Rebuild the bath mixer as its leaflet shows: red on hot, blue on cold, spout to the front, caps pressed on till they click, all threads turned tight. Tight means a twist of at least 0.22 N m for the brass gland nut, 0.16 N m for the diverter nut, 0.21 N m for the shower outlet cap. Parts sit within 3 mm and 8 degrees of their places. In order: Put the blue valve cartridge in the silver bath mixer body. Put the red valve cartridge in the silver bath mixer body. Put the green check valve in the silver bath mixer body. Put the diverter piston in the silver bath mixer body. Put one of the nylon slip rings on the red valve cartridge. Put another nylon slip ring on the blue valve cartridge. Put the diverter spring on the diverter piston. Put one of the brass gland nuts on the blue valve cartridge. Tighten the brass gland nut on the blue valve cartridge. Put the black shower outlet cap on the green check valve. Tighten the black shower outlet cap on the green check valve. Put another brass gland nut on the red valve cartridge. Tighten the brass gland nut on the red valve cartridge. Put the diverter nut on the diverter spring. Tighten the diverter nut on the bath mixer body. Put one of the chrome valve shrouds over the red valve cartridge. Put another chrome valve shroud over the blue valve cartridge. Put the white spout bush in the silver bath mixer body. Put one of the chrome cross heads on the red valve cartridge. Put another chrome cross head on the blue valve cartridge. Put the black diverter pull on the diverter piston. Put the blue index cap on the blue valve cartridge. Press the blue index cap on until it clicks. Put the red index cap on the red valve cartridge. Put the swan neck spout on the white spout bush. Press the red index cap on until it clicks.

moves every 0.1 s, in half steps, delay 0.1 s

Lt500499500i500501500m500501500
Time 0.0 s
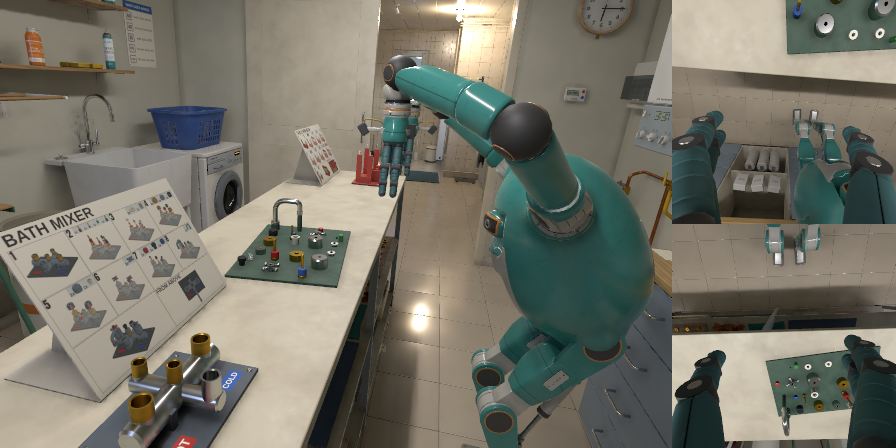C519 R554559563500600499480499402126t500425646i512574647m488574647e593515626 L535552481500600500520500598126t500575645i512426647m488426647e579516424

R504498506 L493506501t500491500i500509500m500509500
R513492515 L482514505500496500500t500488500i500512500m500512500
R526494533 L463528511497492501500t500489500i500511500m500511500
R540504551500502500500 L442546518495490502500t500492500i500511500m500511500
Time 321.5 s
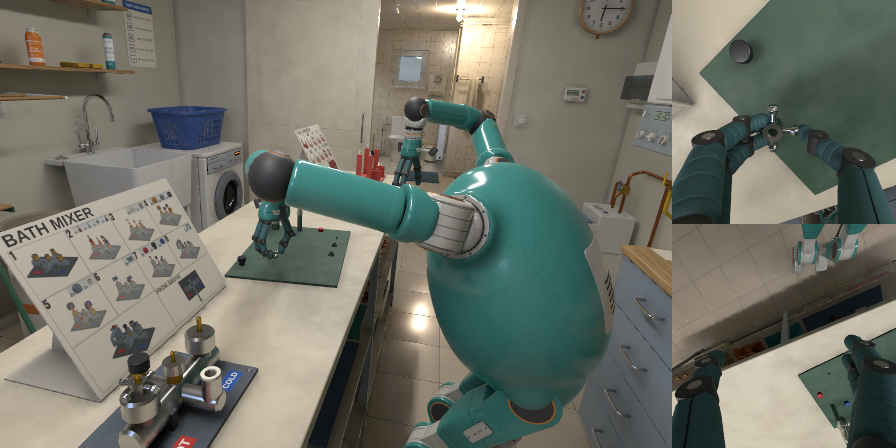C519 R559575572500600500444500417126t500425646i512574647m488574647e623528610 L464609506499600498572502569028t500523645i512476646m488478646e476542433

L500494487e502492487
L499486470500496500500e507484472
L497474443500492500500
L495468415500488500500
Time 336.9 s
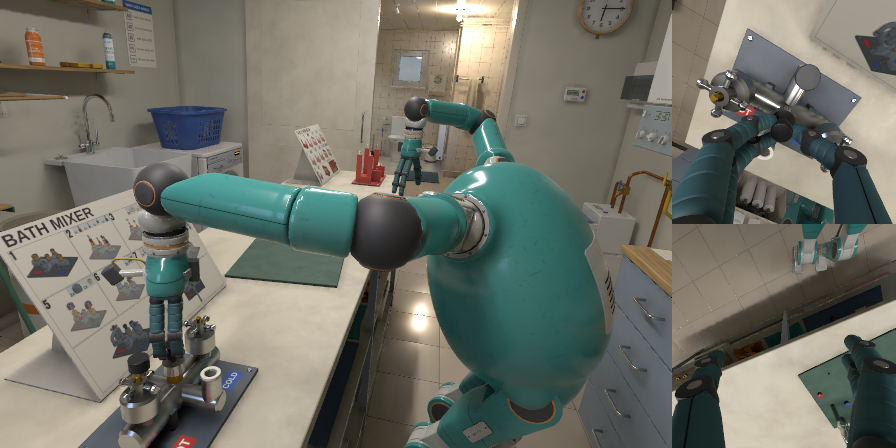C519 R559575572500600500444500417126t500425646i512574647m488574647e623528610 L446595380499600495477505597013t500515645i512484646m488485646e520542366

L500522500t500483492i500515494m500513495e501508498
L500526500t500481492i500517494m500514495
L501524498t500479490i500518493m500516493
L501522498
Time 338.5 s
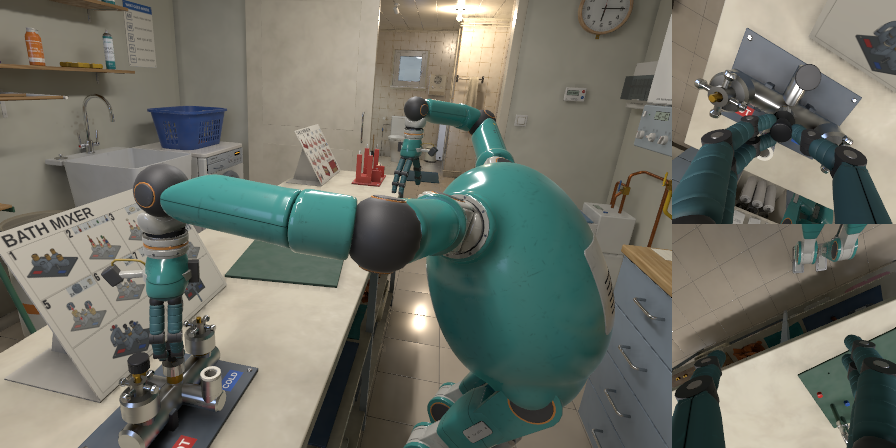C519 R559575572500600500444500417126t500425646i512574647m488574647e623528610 L446595380499600495477505597013t500515645i512484646m488485646e520542366

Lt500501500i500499500m500499500
Lt500502500i500498500m500497500
Lt500503499i500497499m500496499
L500500500500502500500t500509499i500492499m500492499
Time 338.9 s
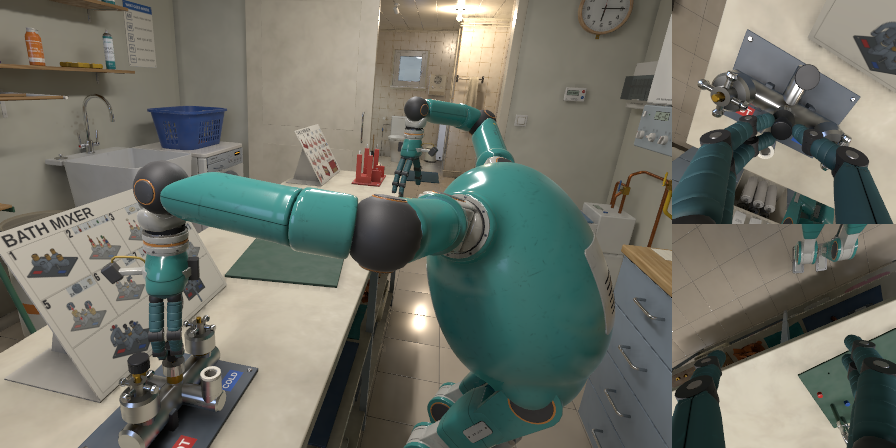C519 R559575572500600500444500417126t500425646i512574647m488574647e623528610 L446594380499600495478505597018t500517645i512481647m488483646e520542366

L500488500500500500500t500511500i500490499m500490500
L502476505500496500500i500493500
L502470523500492500500m500495501
L503470544500490500500
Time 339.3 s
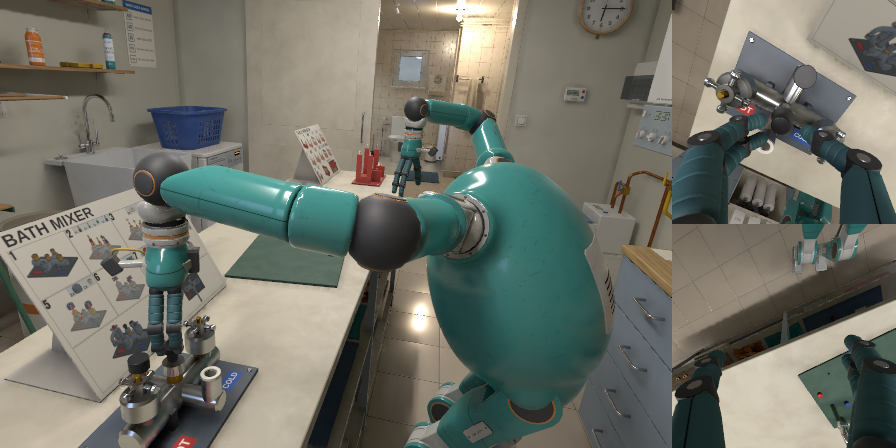C519 R559575572500600500444500417126t500425646i512574647m488574647e623528610 L446590381499600495477505597038t500528645i512473646m488474646e519542366

L505482572501482498500
L505494594501474498500t500501500i500499500
L506502610501470498500
L507506617500468500500
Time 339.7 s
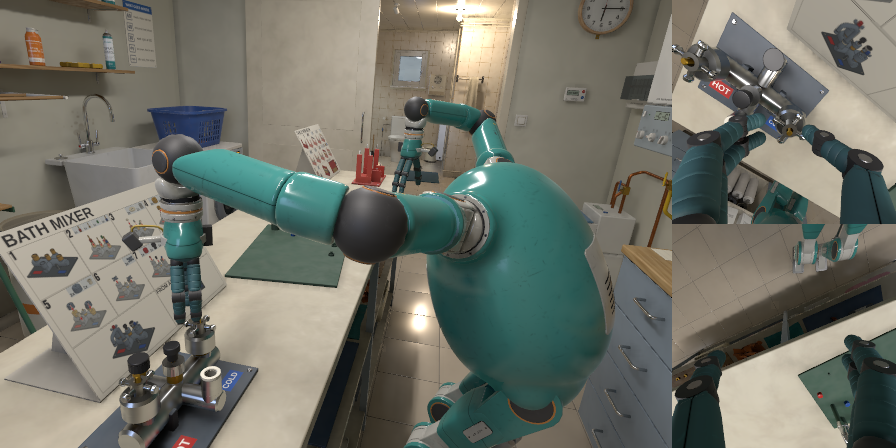C519 R559575572500600500444500417126t500425646i512574647m488574647e623528610 L447587398500600495462504592040t500529645i512472646m488472647e516541369

L509508618500466500500
L509508618501464498500
L507508617501464498500
L506508619501466498500
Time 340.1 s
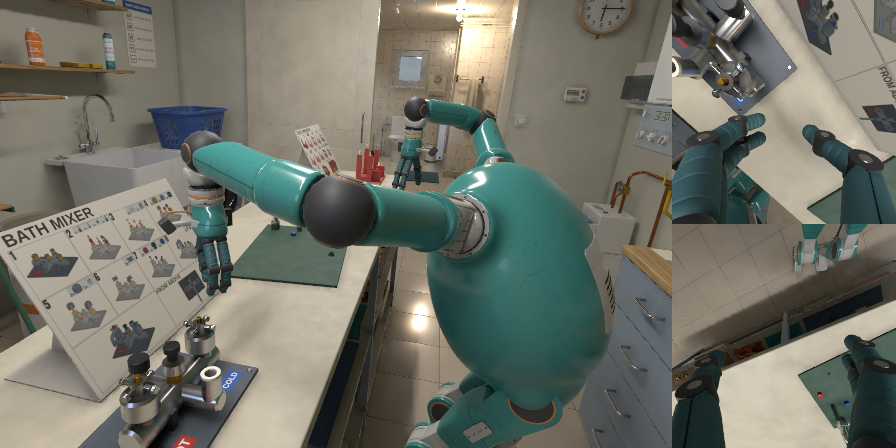C519 R559575572500600500444500417126t500425646i512574647m488574647e623528610 L449589424502600495440505580040t500529645i512472646m488472647e506539376

L507508617501466498500e447488558
L509508618501466498500
L506506619502464501500
L507508617502464501500
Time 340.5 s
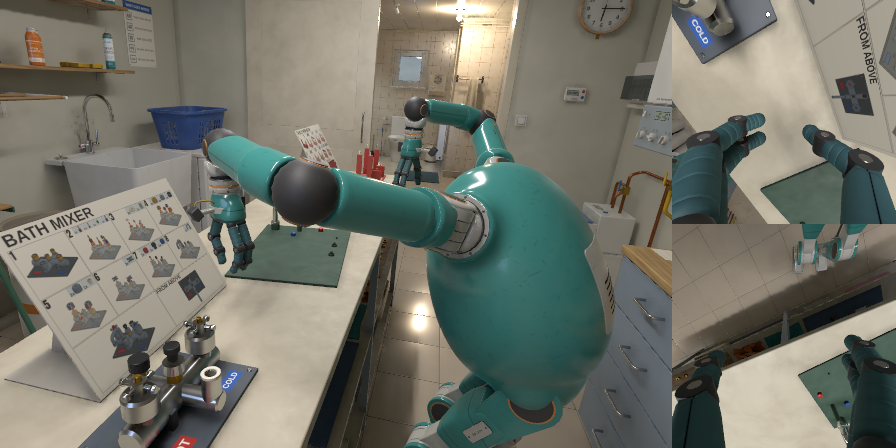C519 R559575572500600500444500417126t500425646i512574647m488574647e623528610 L451590449504600496422505563040t500529645i512472646m488472647e494537388

L507508617500466500500
L507508617501466498500e459488589
L508508620501466498500
L509508618500466500500
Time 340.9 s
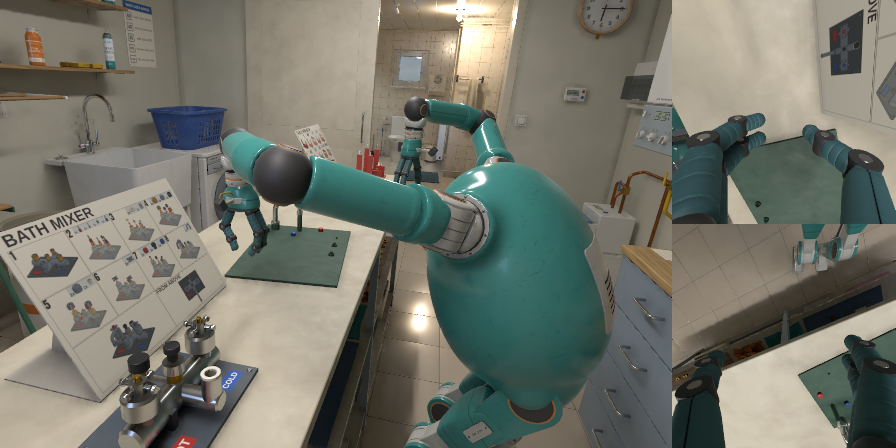C519 R559575572500600500444500417126t500425646i512574647m488574647e623528610 L453592475505600497409506540040t500529645i512472646m488472647e484535406

L508514615500466500500
L508518615502466501500
L508526615502466501500
L507534613501466498500
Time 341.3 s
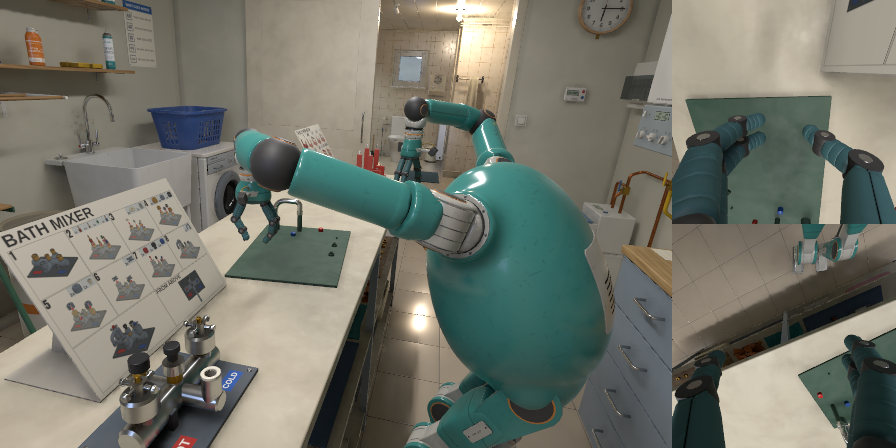C519 R559575572500600500444500417126t500425646i512574647m488574647e623528610 L455596500506600498401506516040t500529645i512472646m488472647e478535428

L507540599501470498500e499514593
L506540583502476501500e500514578
L503530557501482503500
L503520535502490501500
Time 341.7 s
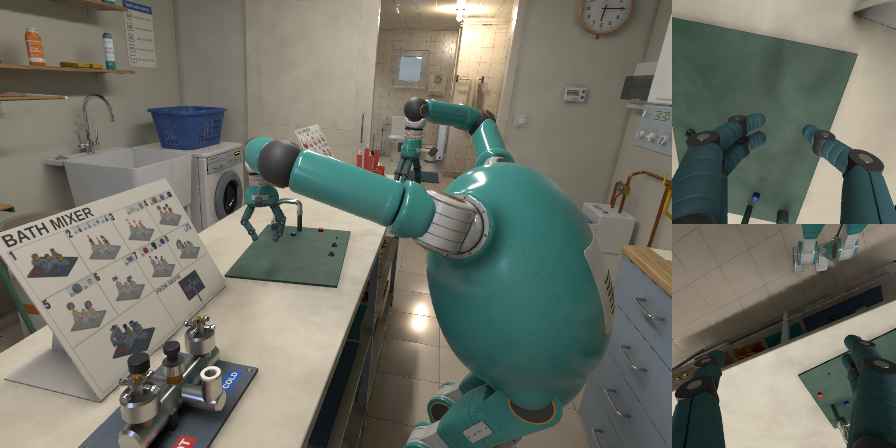C519 R559575572500600500444500417126t500425646i512574647m488574647e623528610 L456604520507600500400507495040t500529645i512472646m488472647e477538448

L501510516500496500500
L500504504500498500500
L500500500
hold
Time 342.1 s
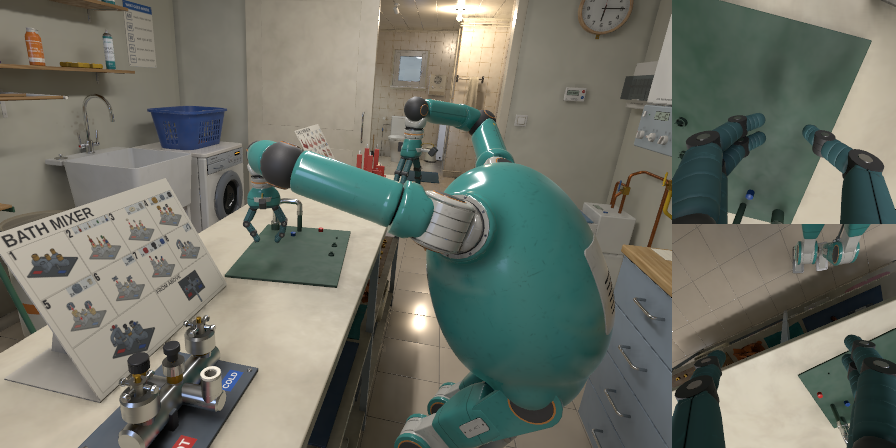C519 R559575572500600500444500417126t500425646i512574647m488574647e623528610 L457606523507600500401507492040t500529645i512472646m488472647e477540453

hold
hold
B501498499
B503493497
B505487494
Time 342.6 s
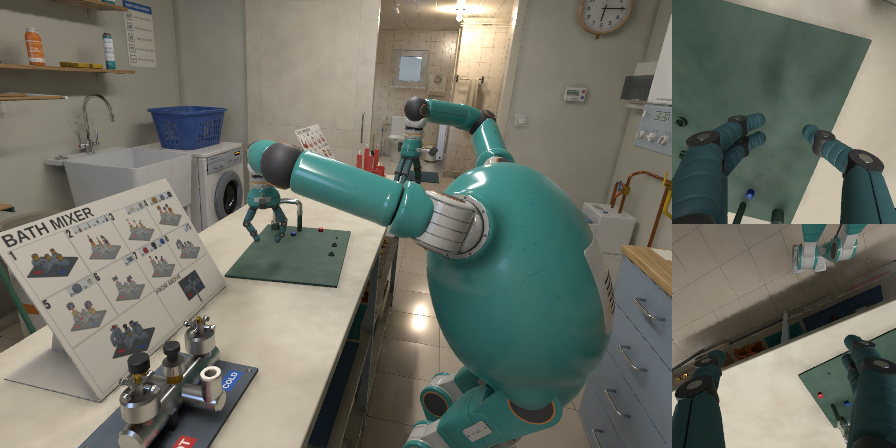C519 R560575572500600501444500417126t500425646i512574647m488574647e623528611 L457606524507600500401507492040t500529645i512472646m488472647e477540453

B508480491
B510474489
B512469487
B513467486
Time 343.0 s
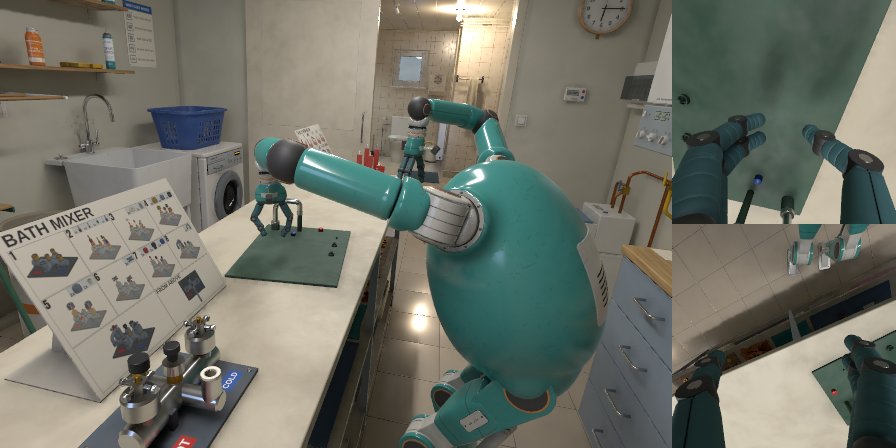C519 R564575583500600501442500419126t500425646i512574647m488574647e628528618 L460606538507600500400507495040t500529645i512472646m488472647e478540464

B513466485
B513467486
B512469487
B510473488
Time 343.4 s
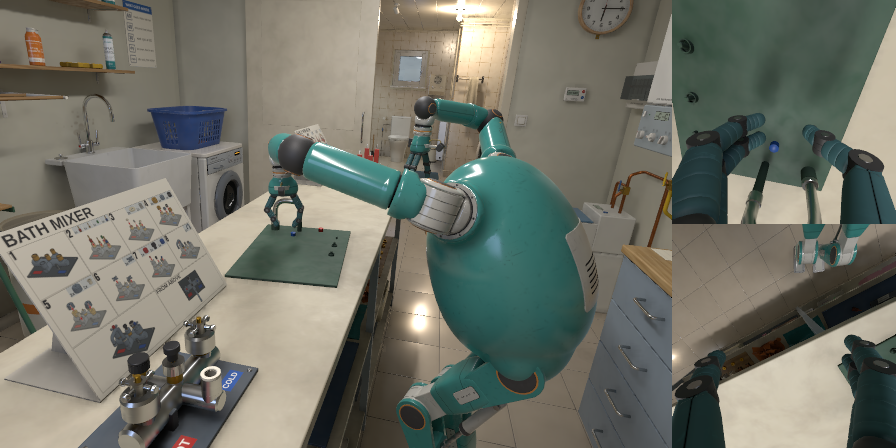C519 R572575600500600500438500421126t500425646i512574647m488574647e637528632 L466606559507600499400507499040t500529645i512472646m488472647e481540485

B508478490
B506484493
B504491496
hold
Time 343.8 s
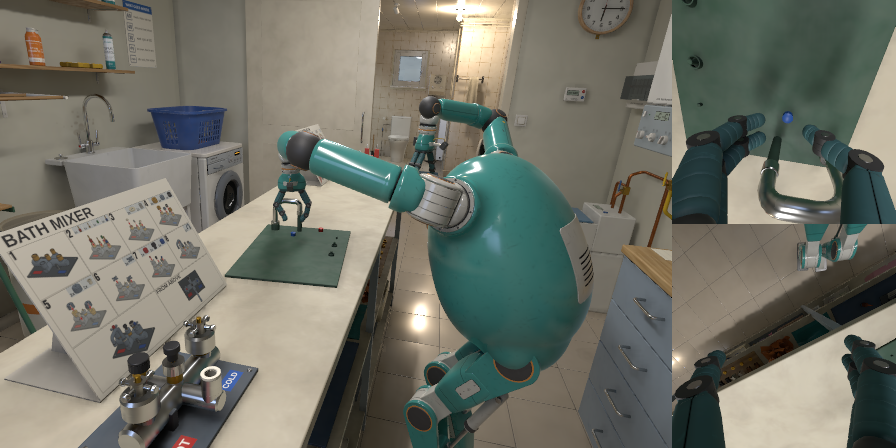C519 R577575611500600500436500423126t500425646i512574647m488574647e643528642 L470606572507600499400507502040t500529645i512472646m488472647e483540499

hold
hold
hold
hold
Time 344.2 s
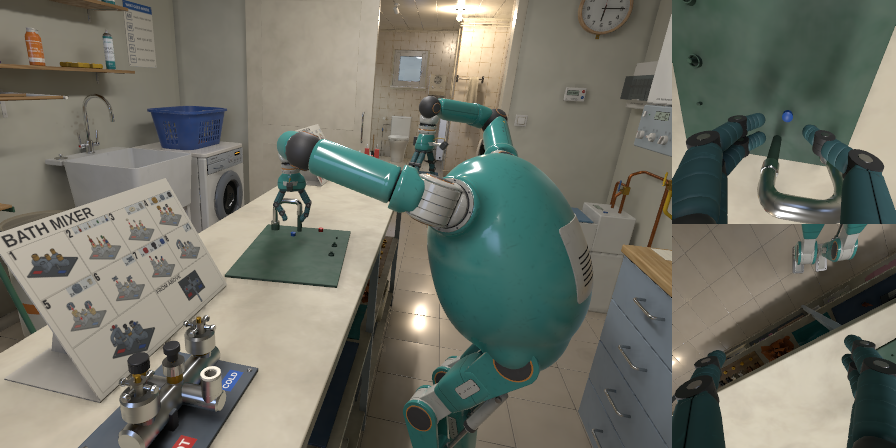C519 R577575610500600500436500423126t500425646i512574647m488574647e644528642 L470605572507600499400507502040t500529645i512472646m488472647e483540500

hold
hold
L499512502
L497522505
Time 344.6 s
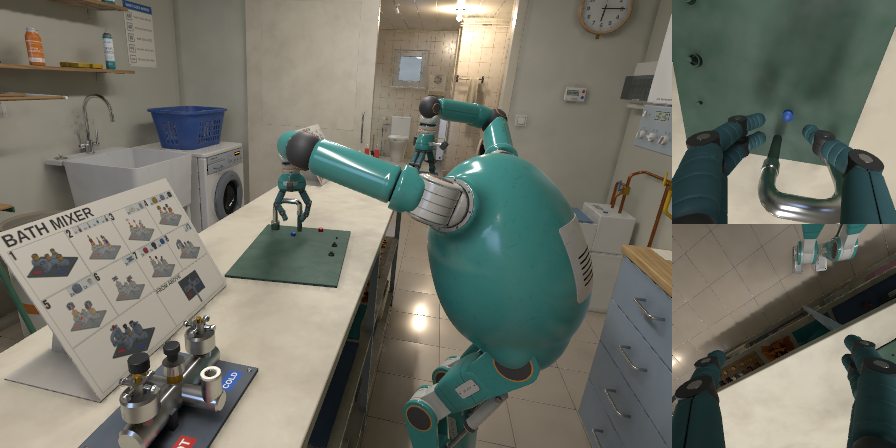C519 R577575610500600500436500423126t500425646i512574647m488574647e644528642 L470606572507600499400507502040t500529645i512472646m488472647e483540500

L497528505
L497526505
L498516504
L499504502502500501500
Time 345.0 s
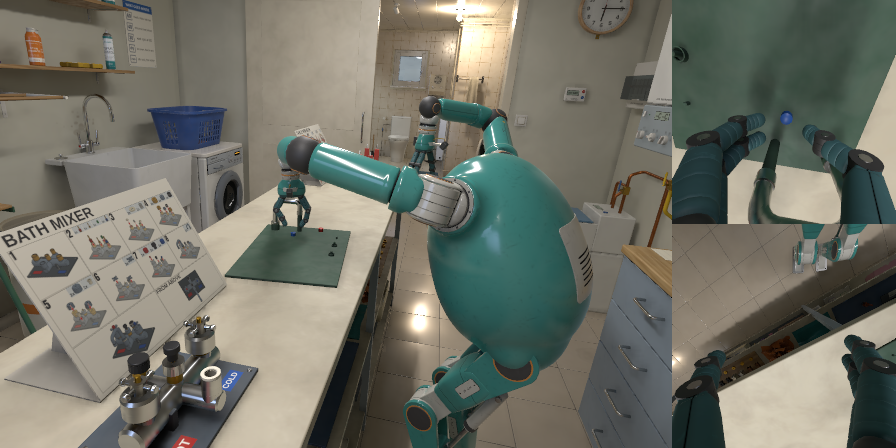C519 R577575610500600500436500423126t500425646i512574647m488574647e644528642 L469611574507600499400507502040t500529645i512472646m488472647e483543502

hold
hold
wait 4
L499500497
hold
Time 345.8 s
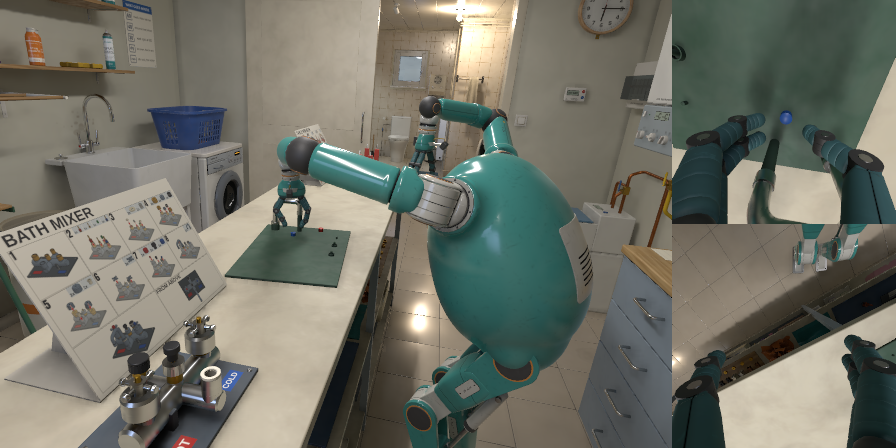C519 R577575610500600500436500423126t500425646i512574647m488574647e644528642 L469611574507600500400507502040t500529645i512472646m488472647e483543501

hold
hold
L499506502t500496500i500505500m500505500
L497514501
L498526499t500496500m500505500
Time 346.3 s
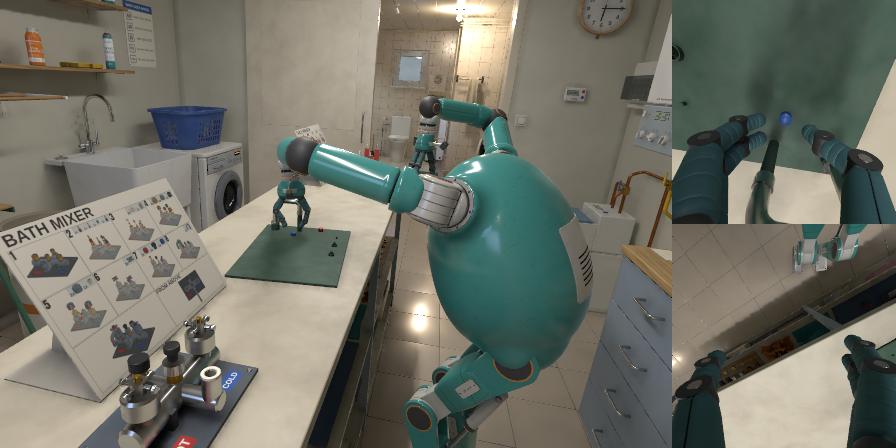C519 R577575610500600500436500423126t500425646i512574647m488574647e644528642 L469612574507600500400507502036t500527645i512474646m488474647e483543501

L498534499t500496500i500504500m500505500
L500530500t500496500i500504500m500505500
L500518500t500496500i500504500m500505500
L500508500t500496500i500504500m500505500
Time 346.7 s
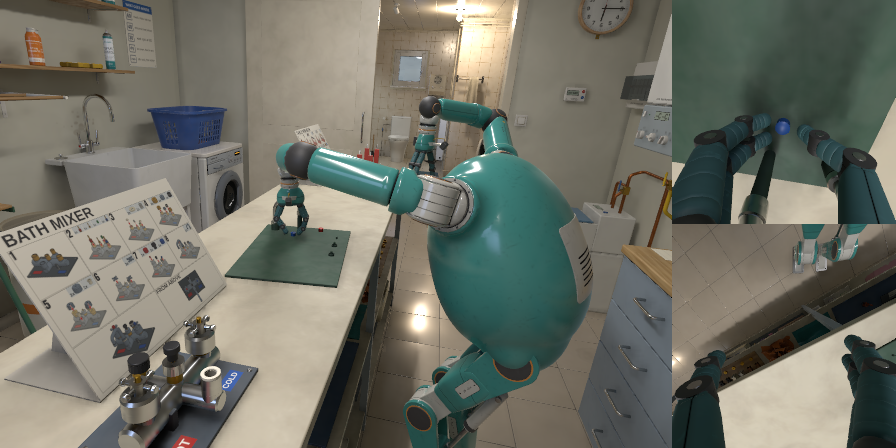C519 R577575610500600500436500423126t500425646i512574647m488574647e644528642 L469618574507600500400507502026t500522645i512479646m488480647e482546502

Lt500496500i500504500m500505500
Li500504500m500505500
Lt500496500i500504500m500505500
Li500504500m500505500
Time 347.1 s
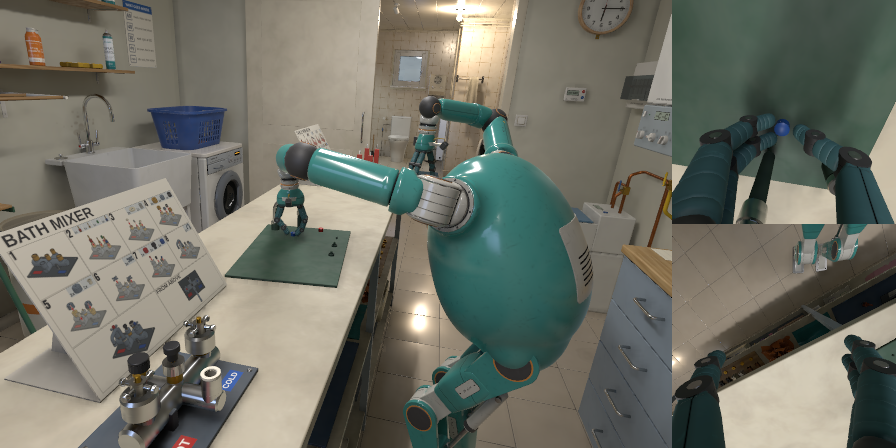C519 R577575610500600500436500423126t500425646i512574647m488574647e644528642 L469619574507600500400507502017t500518645i512483646m488486647e482547502

Lt500496501i500504500m500505500
Lt500497501i500504500m500505500
Lt500496500i500505500m500505500
Lt500499500i500501500m500501500
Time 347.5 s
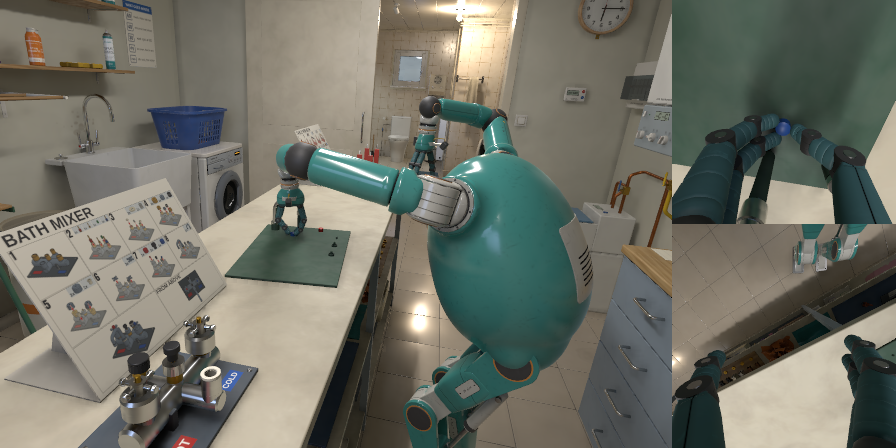C519 R577575610500600500436500423126t500425646i512574647m488574647e644528642 L469618574507600500400507502009t500515646i512487647m488491647e482547502

Lt500496498i500502499m500503498
L500496500t500493497i500504498m500505497
L500486500t500491496i500506497m500507497
L500466500m500505498
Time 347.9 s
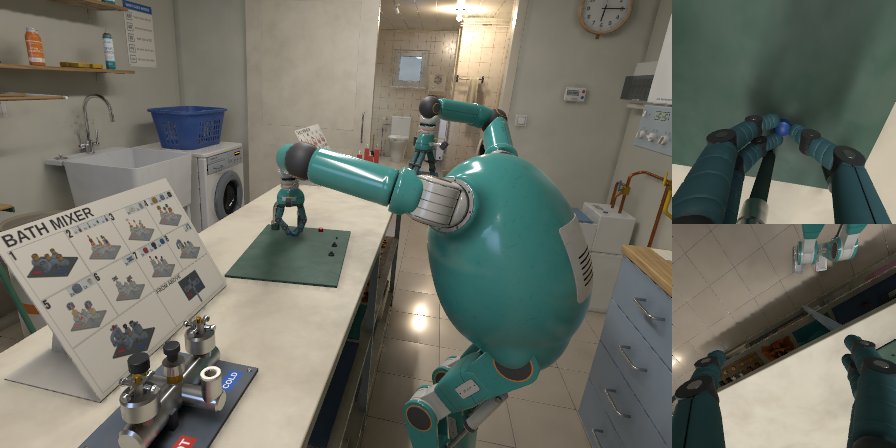C519 R577575610500600500436500423126t500425646i512574647m488574647e644528642 L469618574507600500400507502007t500514645i512487647m488493646e482547502

L500456500i500507497
L500460500
L500472500498500499500
L500486500
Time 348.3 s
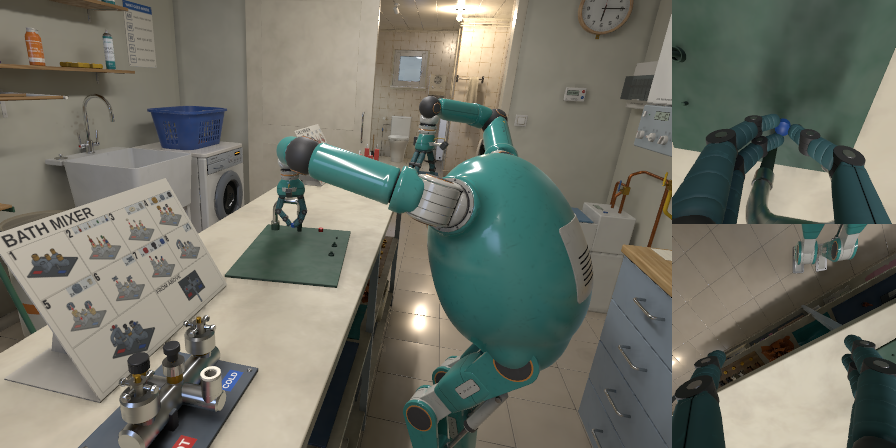C519 R577575610500600500436500423126t500425646i512574647m488574647e644528642 L469610573507600500400507502006t500513645i512488646m488493646e483543501

hold
L500500500
hold
L499500497
L497494487500498500500
L496486471500494500500
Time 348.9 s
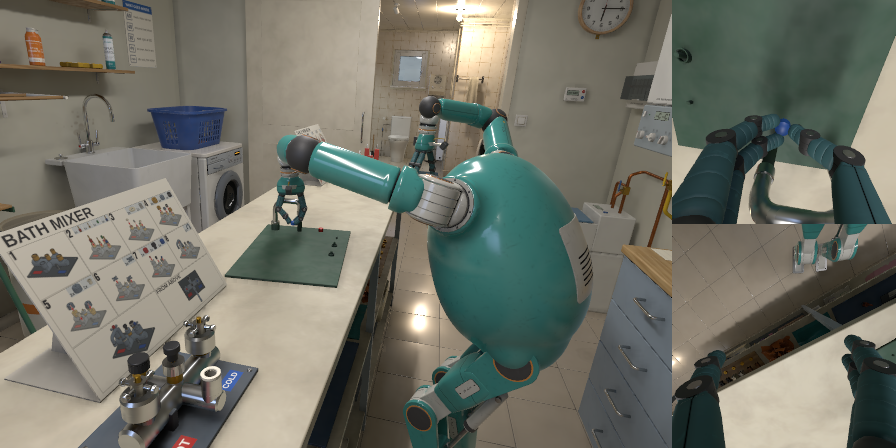C519 R577575610500600500436500423126t500425646i512574647m488574647e644528642 L469609573507600499400507502006t500513645i512488646m488493646e483542501

L493478441500486500500
L490476411501478498500
L487476391501474498500
L486476379500470500500e500478382
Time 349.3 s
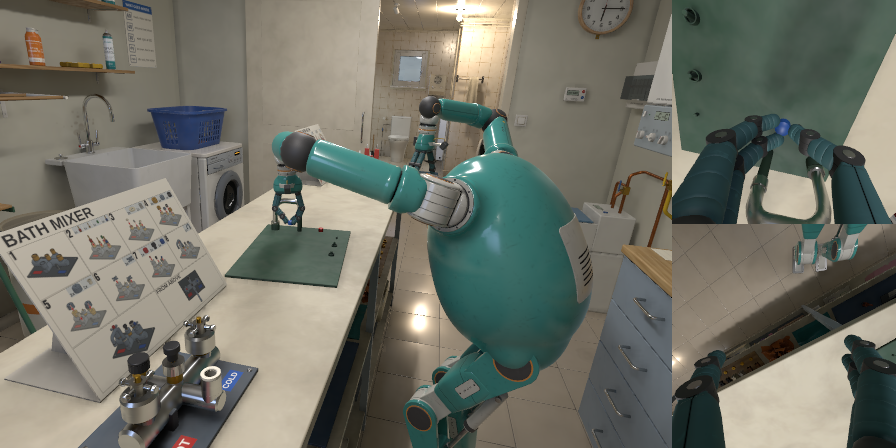C519 R577575611500600500436500423126t500425646i512574647m488574647e644528642 L467605561507600501401507492006t500513645i512488646m488493646e481539488

L486478375498468499500e510480380
L488480376498468499500e519484384
L485480377498470499500
L485480377499470497500
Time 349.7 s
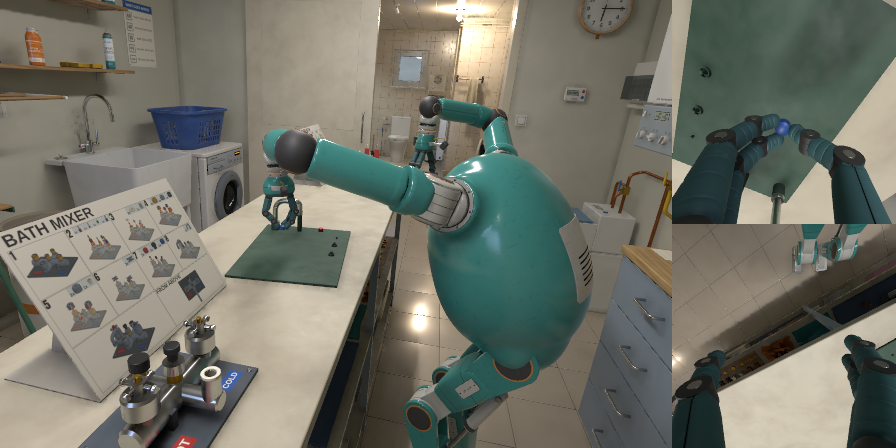C519 R577575610500600500436500423126t500425646i512574647m488574647e644528642 L464600535507600502405507469006t500513645i512488646m488493646e483535462

L486480375499468497500
L488480376500468500500
L487480378500468500500
L485480377498468499500
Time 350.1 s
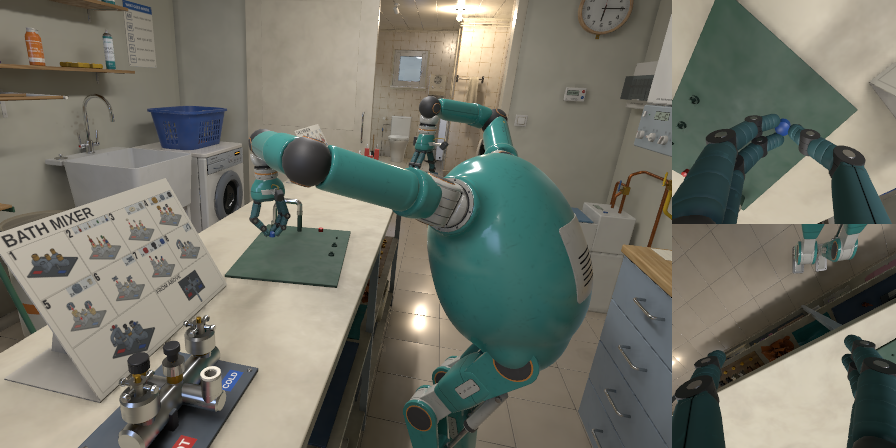C519 R577575610500600500436500423126t500425646i512574647m488574647e644528642 L461596508506600504415508448006t500513645i512488646m488493646e491536439

L486480375498468499500
L486480375498470499500
L485480377498470499500
L485480377498468499500e550520449
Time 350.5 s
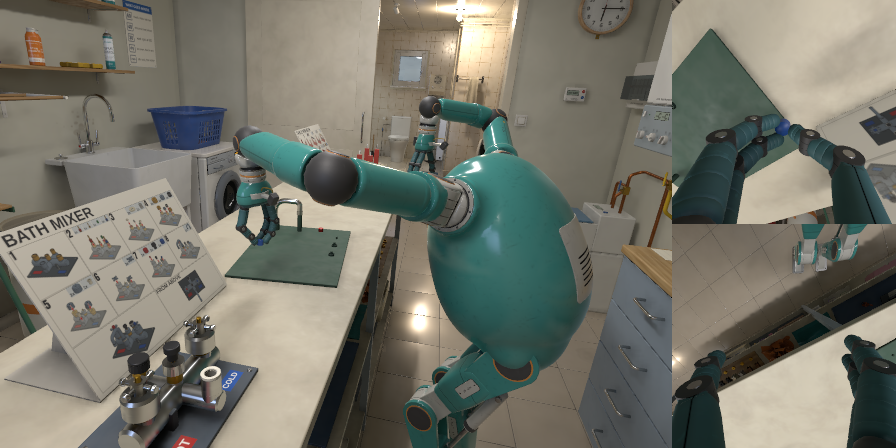C519 R577575610500600500436500423126t500425646i512574647m488574647e644528642 L458591481505600506429508430006t500513645i512488646m488493646e503539421

L487480378498468499500
L487482378500470500500
L486482375498468499500
L485478377498468499500t500493498i500508497
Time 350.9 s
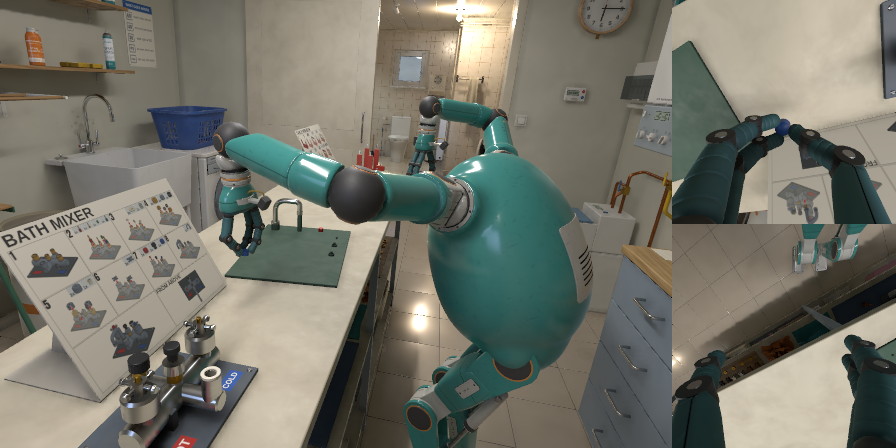C519 R577575610500600500436500423126t500425646i512574647m488574647e644528642 L454587455505600507448508415006t500513645i512488646m488493646e514543411

L487480378498468499500e523508485
L487482378497470501500e519502489
L485484377499470502500e513490495
L485486377497468501500e504488502
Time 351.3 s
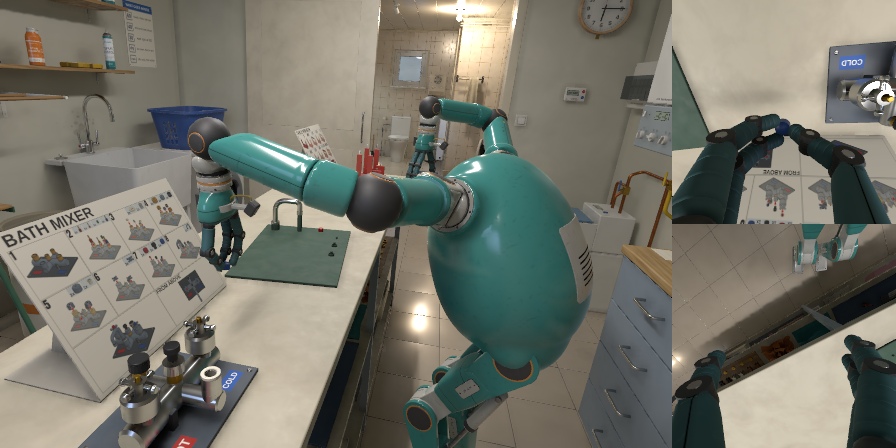C519 R577575610500600500436500423126t500425646i512574647m488574647e644528642 L451583428503600508469508405006t500513645i512488646m488493646e520544408

L487498386498470499500
L489508401498476499500
L491514429497484501500
L493514459497490501500
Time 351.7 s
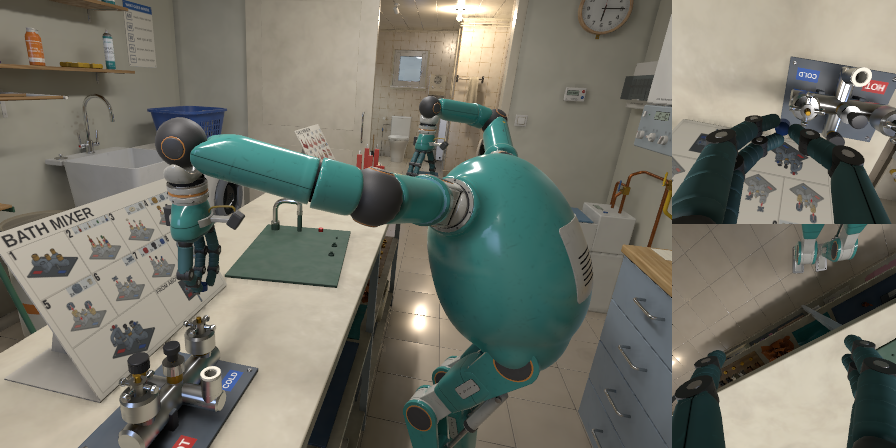C519 R577575610500600500436500423126t500425646i512574647m488574647e644528642 L448582403502600509491509401006t500513645i512488646m488493646e519542409

L495510482
L498504495
hold
L499500502499500502500
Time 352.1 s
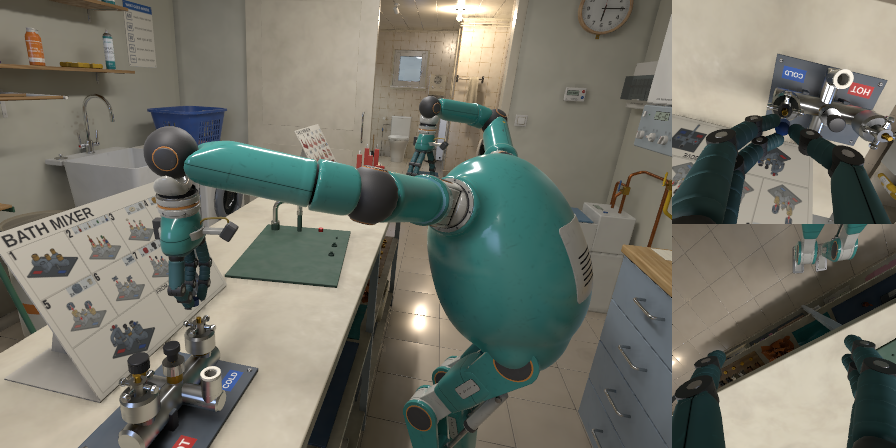C519 R577575610500600500436500423126t500425646i512574647m488574647e644528642 L447584397502600508495508400006t500513645i512488646m488493646e518542410

hold
hold
L504506500
L507514499501500498500
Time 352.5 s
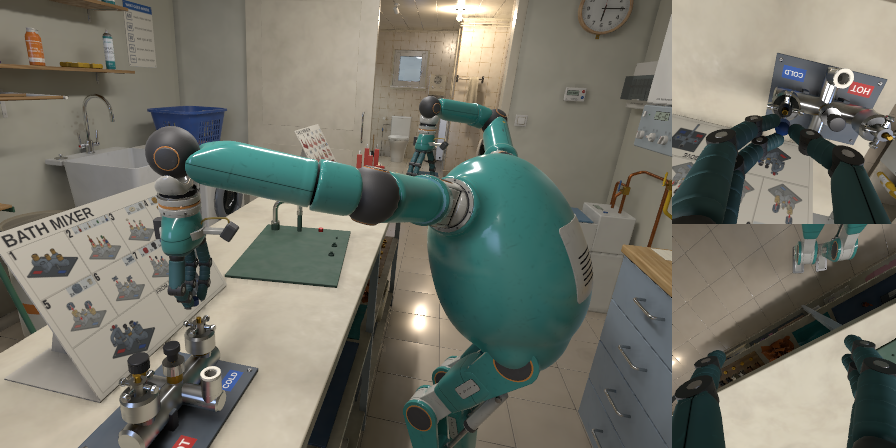C519 R577575610500600500436500423126t500425646i512574647m488574647e644528642 L447584398501600507495507400006t500513645i512488646m488493646e518542409

L507522499
L505526498m500503499
L503522499
L502516501
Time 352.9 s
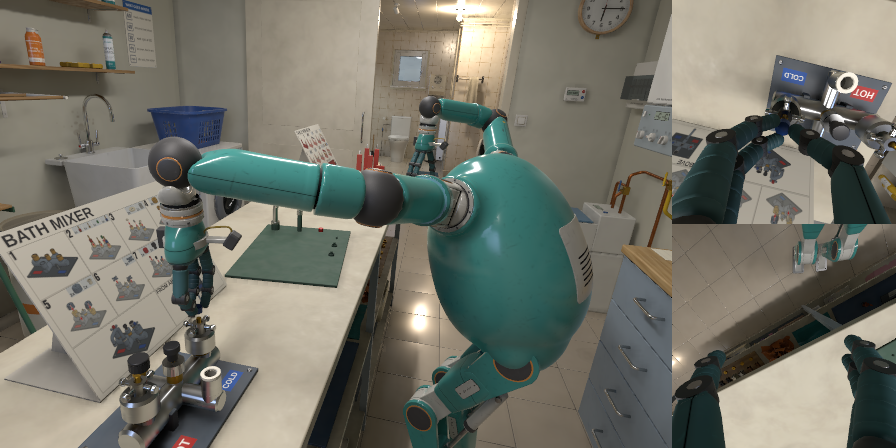C519 R577575610500600500436500423126t500425646i512574647m488574647e644528642 L449588397502600508495508400006t500513645i512488646m488493646e520543408

L500512500
L500510500
hold
hold
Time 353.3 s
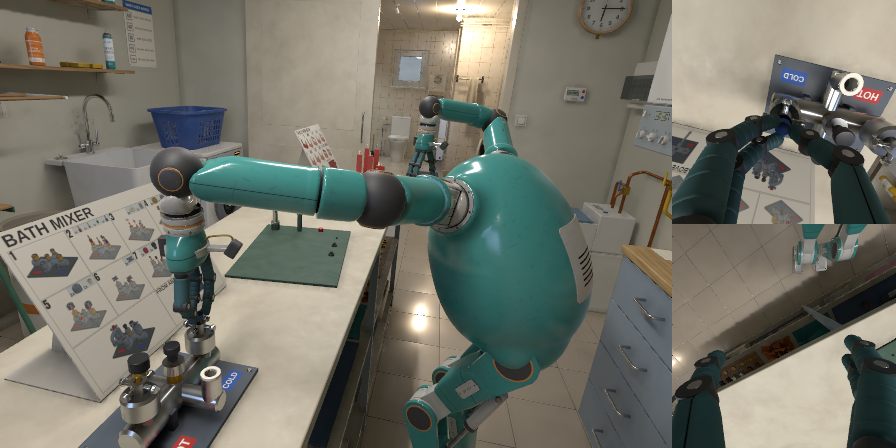C519 R577575610500600500436500423126t500425646i512574647m488574647e644528642 L449591397502600508495508400006t500513645i512488646m488493646e521543408

hold
Lt500496498i500504498m500502499
Lt500499500i500501500m500501500
Lt500502500i500499500m500498500
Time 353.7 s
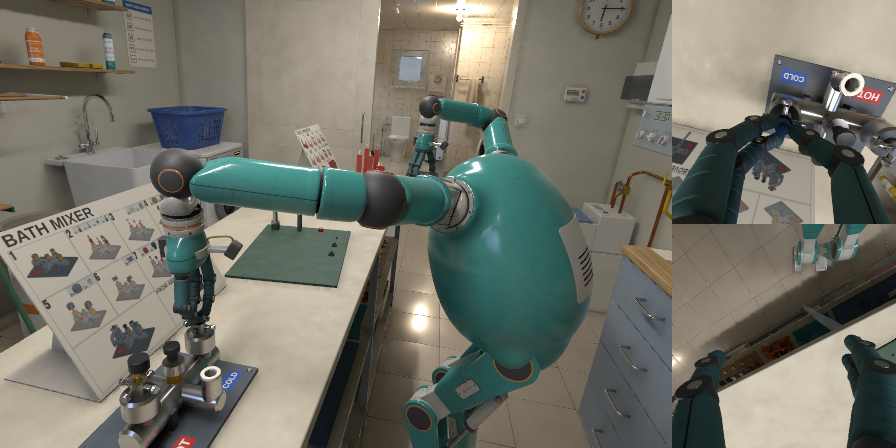C519 R577575610500600500436500423126t500425646i512574647m488574647e644528642 L449591397502600508495508400006t500513645i512487646m488492646e521543407

Lt500503500i500497500m500497500
Lt500503500i500496500m500496500
hold
Lt500501500i500499500m500494500
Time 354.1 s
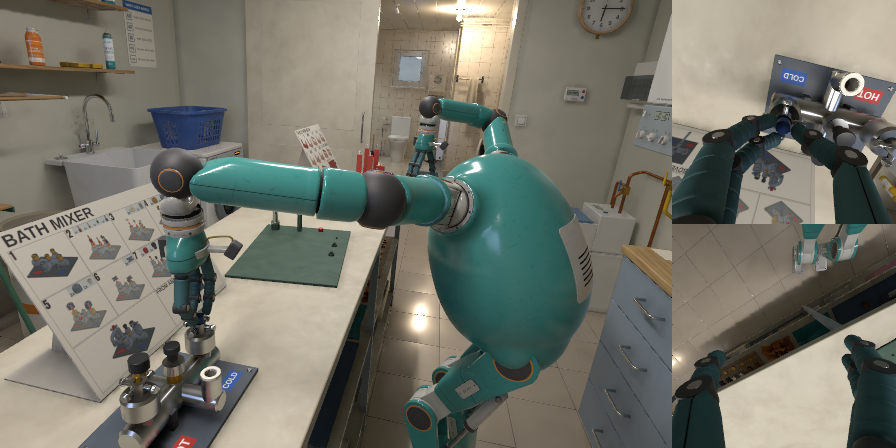C519 R577575610500600500436500423126t500425646i512574647m488574647e644528642 L449591397502600508495508400013t500517645i512484646m488489646e521543407

hold
L500494500m500496500
L500482500
L502478510e498504499
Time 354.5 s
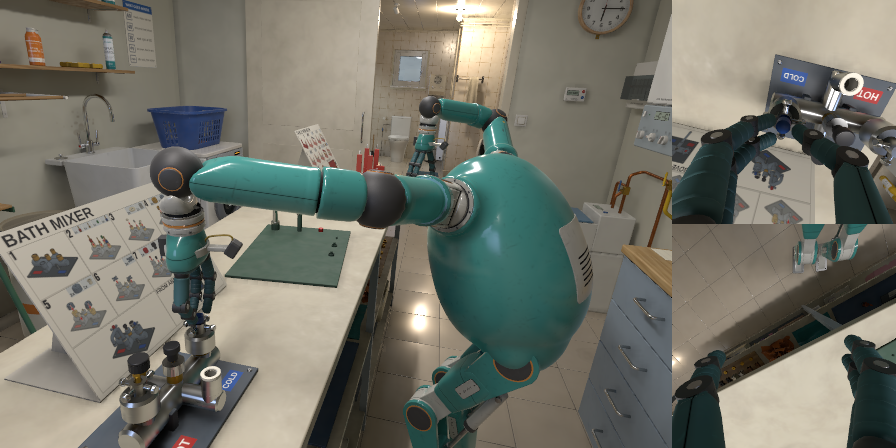C519 R577575610500600500436500423126t500425646i512574647m488574647e644528642 L449590397502600508495508400016t500517645i512483647m488484646e521543408

L504484529
L503494530
L503502517
L500508504
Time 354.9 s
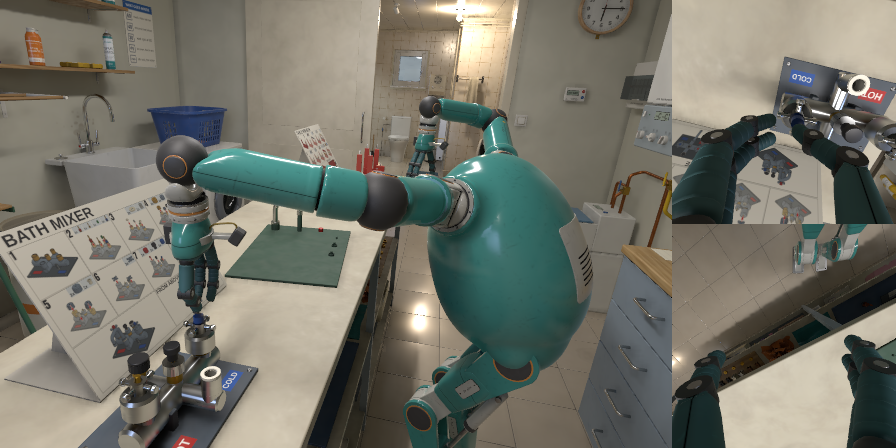C519 R577575611500600500436500423126t500425646i512574647m488574647e644528642 L449587402502600508495508400017t500517645i512483647m488484646e521543407

L500514500
L500518500
L500522500
L500524500t500503501
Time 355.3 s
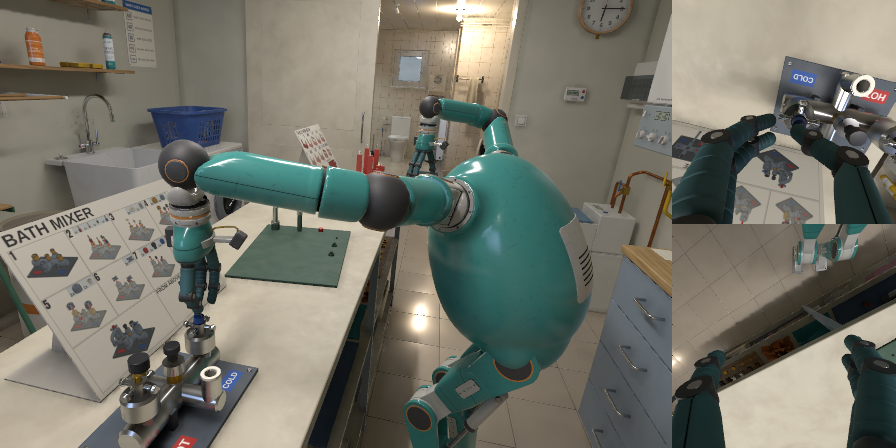C519 R577575611500600500436500423126t500425646i512574647m488574647e644528642 L449589402501600507495507400015t500515644i512483647m488484646e522544407

L500522504t500504502
L500520504t500505503
L499520497t500505504
Lt500505504
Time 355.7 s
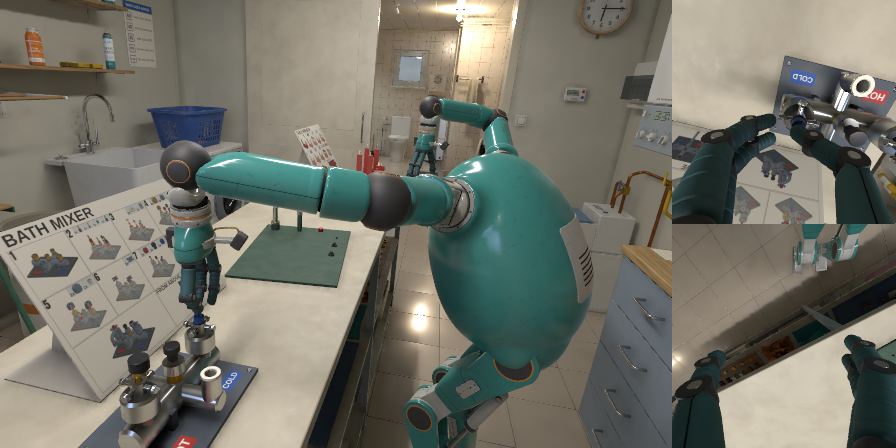C519 R577576611500600500436500423126t500425646i512574647m488574647e644528642 L449589402501600507495507400015t500515643i512483647m488484646e522544406

L500520500t500507505
Lt500508505
L499522502t500509505
L499522502t500509505
Lt500510505
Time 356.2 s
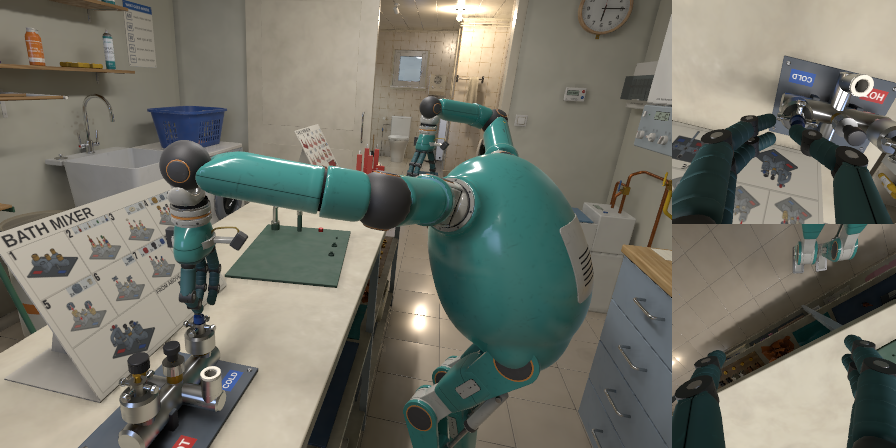C519 R578575611500600500436500423126t500425646i512574647m488574647e644528642 L449589402501600507495507400014t500514644i512483647m488484646e522543407

Lt500510505
L500518500t500510505
L500510500t500511504
L498502499
